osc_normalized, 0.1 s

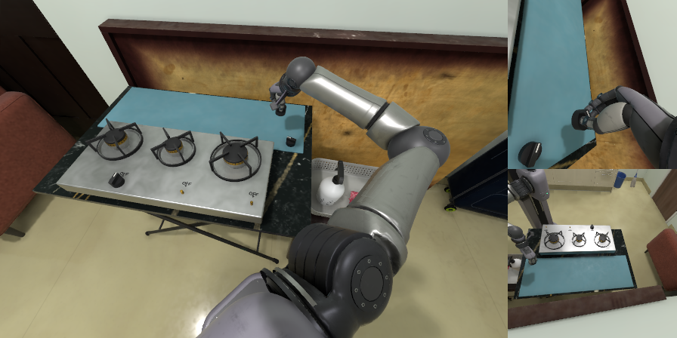R 479 -476 856, -4 -22 -98, 99 -17 0, 7, tips 13 32 105, 18 52 105, 3 50 105, -11 47 102. Base. Head -40 55. Camera 105 -49 1293, 44 -37 -82, -64 -77 0

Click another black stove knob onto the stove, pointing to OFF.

[-0.004, 0.074, 0.023, 0.000, 0.000, -0.105, 1.00, 0.000, 0.000, 0.000, 0.000, 0.000, 0.000, 0.000, 0.000, 0.000, 0.000, 0.000, 0.000, 0.000, 0.000, 0.000, 0.000, 0.000]
